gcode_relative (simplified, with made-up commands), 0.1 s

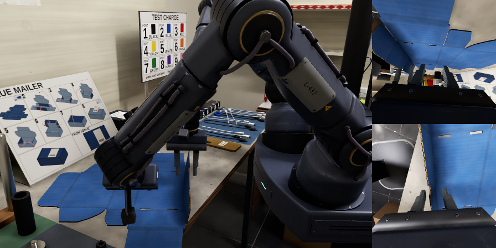R 384 -24 51, 0 0 -100, 100 0 0, 39. L 500 120 84, 0 -75 -66, 100 1 -2, 42. Base. Camera 381 771 469, 1 -95 -33, -100 -1 1

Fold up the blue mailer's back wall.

T1 G91 G1 X0.0 Y0.0 Z0.0 A0.0 B0.0 C0.0 S0.0
T2 G91 G1 X4.9 Y6.8 Z10.1 A-1.1 B5.1 C1.2 S41.9
